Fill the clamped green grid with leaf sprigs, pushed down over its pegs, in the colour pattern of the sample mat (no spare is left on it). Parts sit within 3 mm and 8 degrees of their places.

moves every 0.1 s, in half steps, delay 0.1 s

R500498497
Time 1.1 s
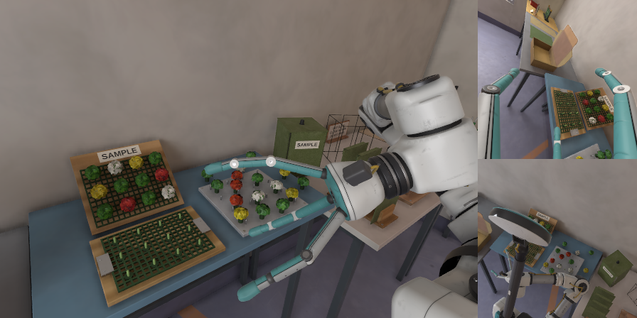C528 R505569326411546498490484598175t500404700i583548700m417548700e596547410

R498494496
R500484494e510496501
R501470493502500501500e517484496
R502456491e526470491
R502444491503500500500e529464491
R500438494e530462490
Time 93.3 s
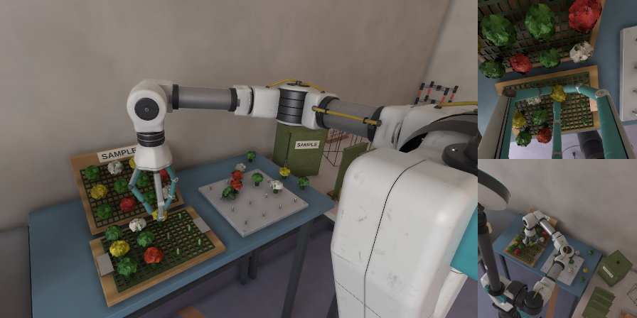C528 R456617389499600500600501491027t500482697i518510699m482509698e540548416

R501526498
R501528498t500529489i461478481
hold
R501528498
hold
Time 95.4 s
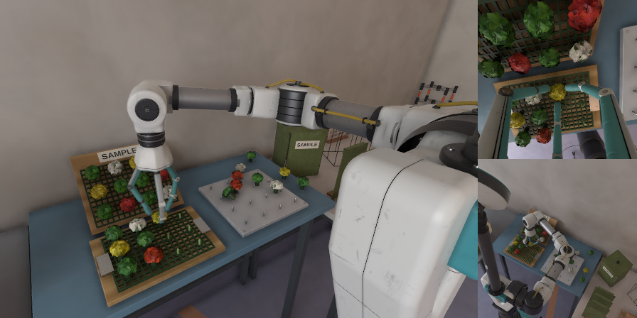C528 R456615389500600500600500491040t500474698i524513699m477514699e541546417

R501456498500502500500t500495501i503502501m496502501
R509458505500504500500t500495500i503502500
R524466515500508500500t500496500i503502500
R548480537500514500500m498501500
R569490555500518500500
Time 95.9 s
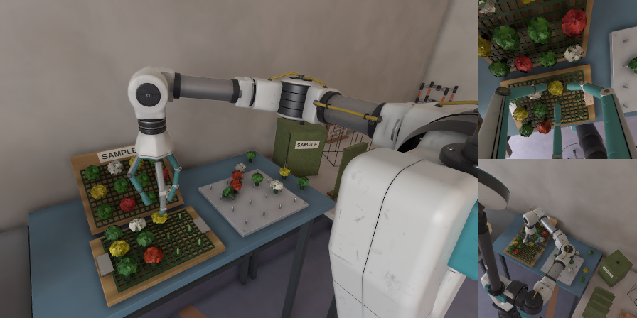C528 R458607390500600500599500488051t500468699i528516699m473516700e544542419

R587496571500522500500
R597498577498524499500
R602498581498526499500
R602498581500526497500
R602500581501526498500
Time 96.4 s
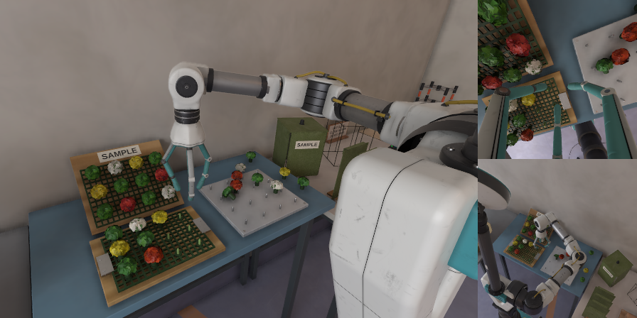C528 R476606405499600500596501473052t500468699i528516699m472517700e562543428

R600500580501526498500
R602500581501526498500
R600498583500526500500
R600498583500526500500
R600498580498526499500
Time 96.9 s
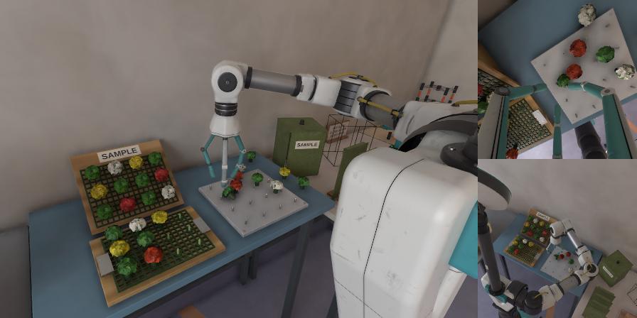C528 R500607425499600500588501453052t500468699i528516699m472517700e591544434

R597502577500524497500e598496498
R593506573500524497500e590496494
R576512562501520498500
R558516546501516498500
R534514528501510498500
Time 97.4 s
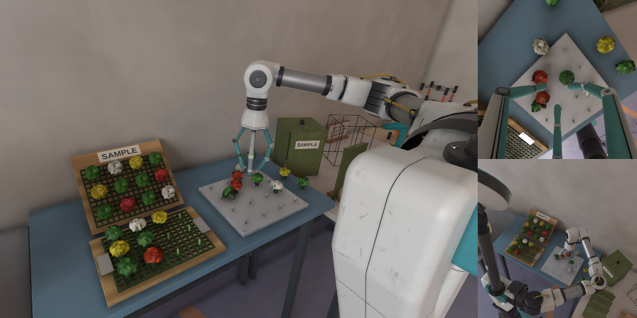C528 R519608440500600500579500439052t500468699i528516699m472517700e607543433

R516508512
hold
hold
R500498497
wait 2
R501504498
R500510500
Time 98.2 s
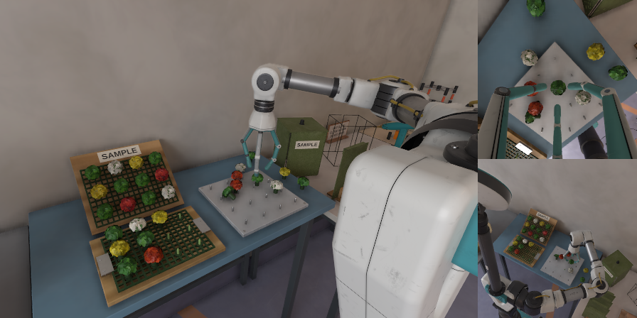C528 R524610444500600500576500435052t500468699i528516699m472517700e611544433

R502520501
R502522501
R501524498
R500522497t500502501i498499500m503498500
R500518497t500504501i496498500m505497500
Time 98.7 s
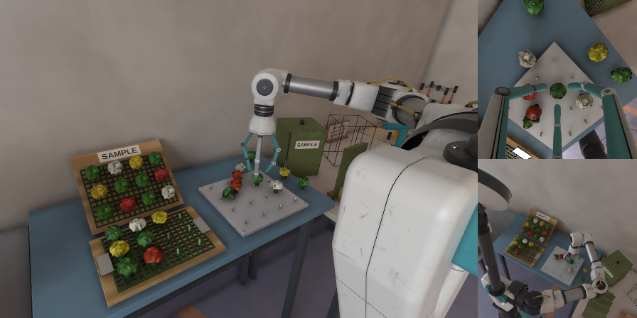C528 R524615445500600500576500435052t500468699i528516699m472517700e612546433

R500512497t500504500i496498500
R500506497t500506500i496498500m505497500
Rt500506500i496498500m505497500
Rt500505500i496498500m505497500
Rt500505500i496498500m505497500
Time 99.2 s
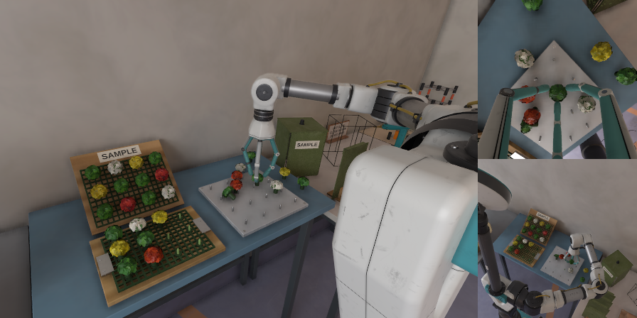C528 R524617445500600500576500435037t500476700i522513699m479512700e612547432

Rt500503499i497499499m503498499
R500496497t500506498i492495498m508495497
R500486497t500510497i487492496m513492495
R500472497
R500452497m512493496
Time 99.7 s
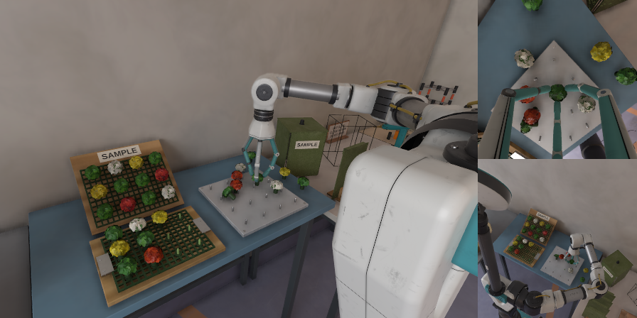C528 R524617445500600500576500435033t500478699i521512699m481511699e612547432

R498440496m512494496
R494436492
R488440484500498500500
R469458462500494500500
R448476438500488500500
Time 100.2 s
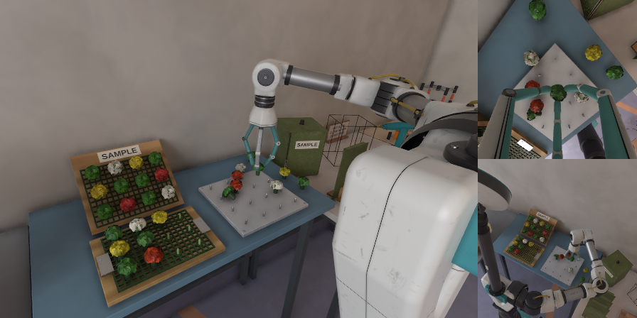C528 R523605444500600500577500436031t500479699i520512699m482511699e610542433

R428490415500484500500
R416494402500482500500e418498505
R411496395500482500500e412498503
R410498394500482500500e405498499
R410498394500482500500
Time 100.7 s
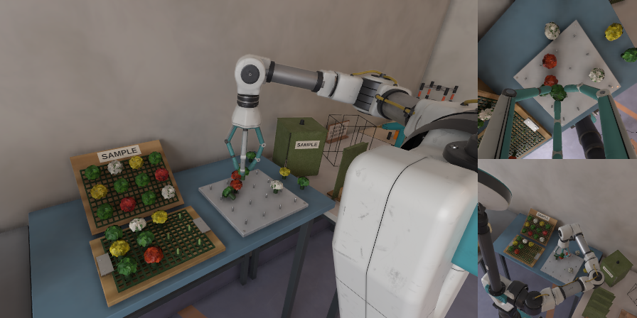C528 R507603425500600500584500445030t500479699i520511699m482511699e592541434

R410498394499482502500
R410496394499482502500
R410498394499482502500
R410498394500482500500
R410498394502482501500
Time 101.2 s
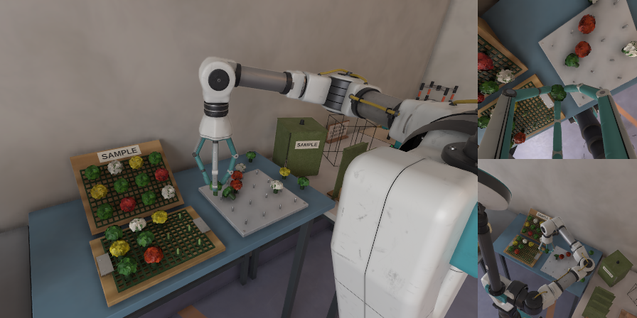C528 R487603403500600500591500458030t500479699i520511699m482510699e567541430

R411500395502482501500
R414502398500482503500
R423512411499484502500
R437524426499486502500
R457534449500490500500
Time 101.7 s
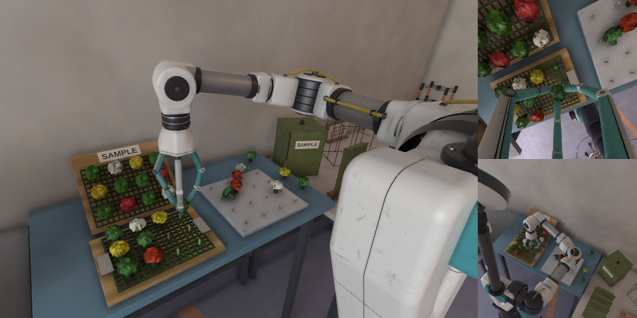C528 R470604383500600500595500469030t500480699i520511699m482510699e549541422

R477536469m509494497
R491528486
R497518495
hold
hold
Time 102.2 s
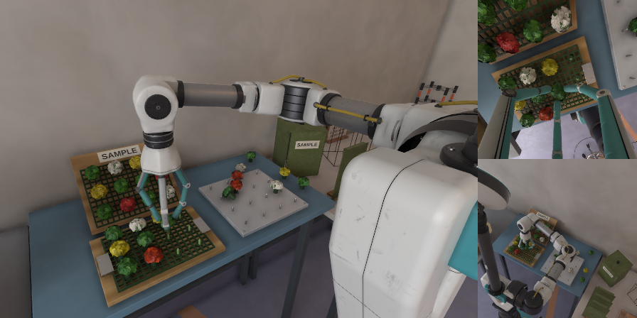C528 R464611377500600500596500473030t500479699i519511699m482510699e542545418

hold
R501500498
R500504500
R500508500
R500510500
R500510497
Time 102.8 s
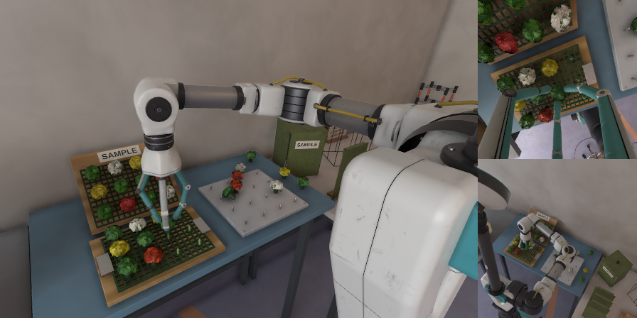C528 R464612377500600500596500473030t500479699i519511699m482510699e542545418

R500508497
hold
hold
hold
R500502497t500511496i486491494m513493496
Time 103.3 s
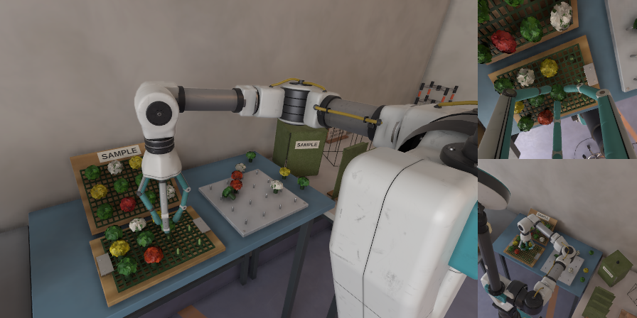C528 R464613377500600500596500473030t500479699i519511699m482510699e543546418

R500506497t500521492i474484488m526486490
R500512497t500530488i463477481m537479482
R501518498i463477481m538479482
R501524498
R501528498i463477481m536480483
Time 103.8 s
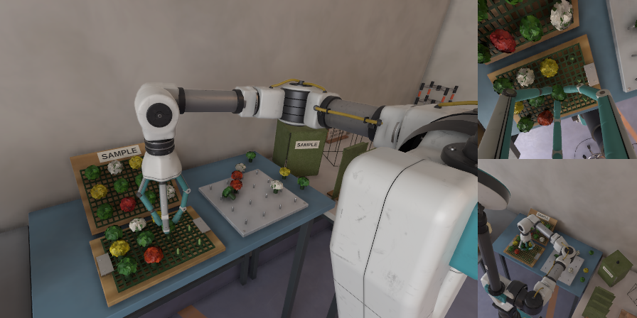C528 R464614377500600500596500473025t500483697i518511698m484509698e543547418

R501534498t500526490
R500538500t500527490i464478483m537479482
R500532500
R501524498
R503526500
